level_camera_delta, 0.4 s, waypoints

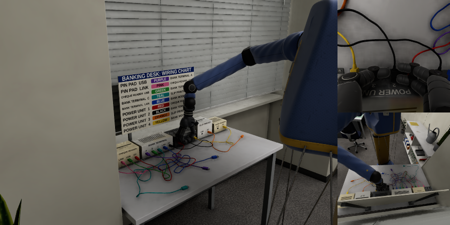R 101 692 1607, -9 99 -8, -76 -12 -64, 14, tips 0 -20 158, 15 17 159, -15 17 160. Camera 721, -1 29 96, 100 2 0

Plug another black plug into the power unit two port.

R504486497500501499509t500497501i500505501m500507500
